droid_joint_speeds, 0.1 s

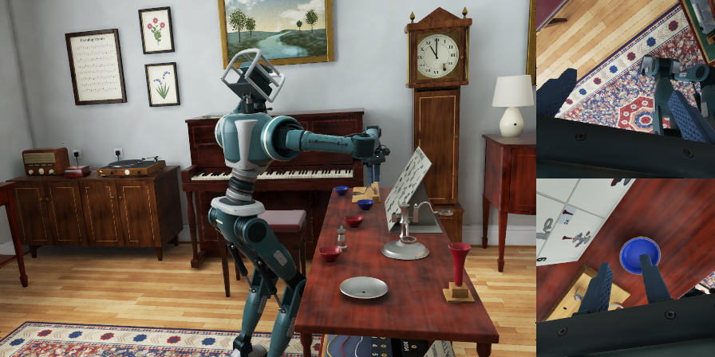R joints 78 60 -78 102 -96 94 -56, 455 -308 138, -1 -2 -100, -99 -14 1, 34. L joints 153 -16 132 128 40 53 -72, 299 379 244, 0 -1 -100, -6 -100 1, 110. Torso joints 388. Base. Camera -972 -1721 592, 52 83 -21, 84 -54 -6

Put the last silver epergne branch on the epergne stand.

[0.08, -0.82, -0.09, -0.74, -0.13, -0.03, -1.18, 0.69, -0.01, 0.00, 0.00, -0.01, 0.00, 0.00, 0.00, 0.00, 0.000, 0.000, 0.000, 0.00]
